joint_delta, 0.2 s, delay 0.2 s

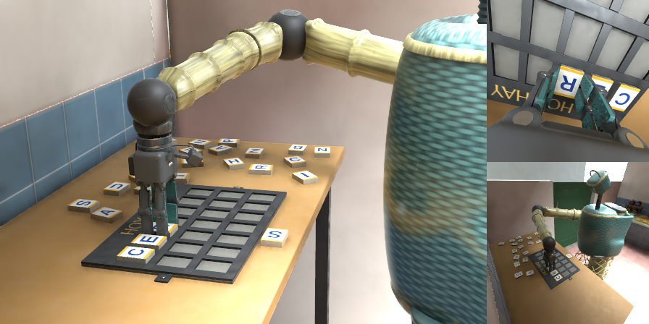R joints 101 0 84 101 99 82 -104, 535 291 26, 1 0 -100, -41 91 0, 39. Torso joints 545. Base. Camera -321 1038 508, 62 -72 -31, -76 -65 -3

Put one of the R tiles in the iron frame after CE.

R499500499499500499499510 B500500500
